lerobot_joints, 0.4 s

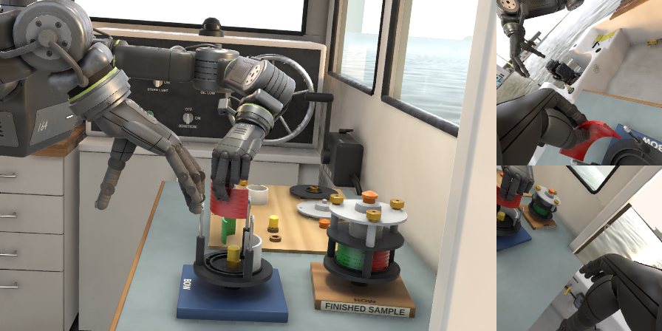R joints 130 99 -112 111 95 -72 -7, 423 -440 269, 0 1 -100, 94 34 0, 81, tips 13 -10 103, 18 89 104, 3 90 105, -11 90 102, -24 88 86. L joints 89 8 -89 76 119 -61 -48, 464 -138 199, -5 -6 -100, 32 94 -8, 0, tips 12 -33 104, 20 -43 106, 6 -45 105, -9 -35 47, -18 -35 43. Torso joints 775. Base. Camera 596 -1068 467, -10 97 -23, 99 12 7
{"right_j1.pos": 130.5, "right_j2.pos": 99.4, "right_j3.pos": -112.0, "right_j4.pos": 111.1, "right_j5.pos": 95.2, "right_j6.pos": -72.3, "right_j7.pos": -6.7, "right_grip.pos": 100, "right_thumb_x.pos": 12.5, "right_thumb_y.pos": -10.4, "right_thumb_z.pos": 103.3, "right_index_x.pos": 17.7, "right_index_y.pos": 89.0, "right_index_z.pos": 104.3, "right_middle_x.pos": 3.3, "right_middle_y.pos": 89.6, "right_middle_z.pos": 105.3, "right_ring_x.pos": -10.5, "right_ring_y.pos": 89.9, "right_ring_z.pos": 102.2, "right_little_x.pos": -23.7, "right_little_y.pos": 87.8, "right_little_z.pos": 85.8, "left_j1.pos": 88.6, "left_j2.pos": 7.7, "left_j3.pos": -89.2, "left_j4.pos": 75.8, "left_j5.pos": 119.3, "left_j6.pos": -60.9, "left_j7.pos": -48.5, "left_grip.pos": 0, "left_thumb_x.pos": 12.2, "left_thumb_y.pos": -33.0, "left_thumb_z.pos": 104.3, "left_index_x.pos": 19.9, "left_index_y.pos": -43.5, "left_index_z.pos": 105.8, "left_middle_x.pos": 5.7, "left_middle_y.pos": -45.1, "left_middle_z.pos": 105.2, "left_ring_x.pos": -8.7, "left_ring_y.pos": -35.0, "left_ring_z.pos": 47.4, "left_little_x.pos": -18.3, "left_little_y.pos": -34.6, "left_little_z.pos": 43.1, "t1.pos": 774.7, "forward.pos": 0.0, "left.pos": 0.0, "turn_left.pos": 0.0}

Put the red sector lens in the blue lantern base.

{"right_j1.pos": 130.7, "right_j2.pos": 99.3, "right_j3.pos": -111.7, "right_j4.pos": 111.0, "right_j5.pos": 95.4, "right_j6.pos": -72.7, "right_j7.pos": -6.6, "right_grip.pos": 100, "right_thumb_x.pos": 12.5, "right_thumb_y.pos": -10.3, "right_thumb_z.pos": 103.3, "right_index_x.pos": 17.8, "right_index_y.pos": 89.0, "right_index_z.pos": 104.3, "right_middle_x.pos": 3.3, "right_middle_y.pos": 89.6, "right_middle_z.pos": 105.3, "right_ring_x.pos": -10.6, "right_ring_y.pos": 89.9, "right_ring_z.pos": 102.2, "right_little_x.pos": -23.7, "right_little_y.pos": 87.8, "right_little_z.pos": 85.8, "left_j1.pos": 81.8, "left_j2.pos": 7.3, "left_j3.pos": -92.0, "left_j4.pos": 74.0, "left_j5.pos": 116.5, "left_j6.pos": -56.6, "left_j7.pos": -52.5, "left_grip.pos": 0, "left_thumb_x.pos": 13.4, "left_thumb_y.pos": -43.2, "left_thumb_z.pos": 101.0, "left_index_x.pos": 18.2, "left_index_y.pos": -37.0, "left_index_z.pos": 103.7, "left_middle_x.pos": 5.0, "left_middle_y.pos": -40.1, "left_middle_z.pos": 103.2, "left_ring_x.pos": -8.9, "left_ring_y.pos": -35.2, "left_ring_z.pos": 47.2, "left_little_x.pos": -18.0, "left_little_y.pos": -34.7, "left_little_z.pos": 43.0, "t1.pos": 772.0, "forward.pos": 0.1, "left.pos": 0.0, "turn_left.pos": 0.0}
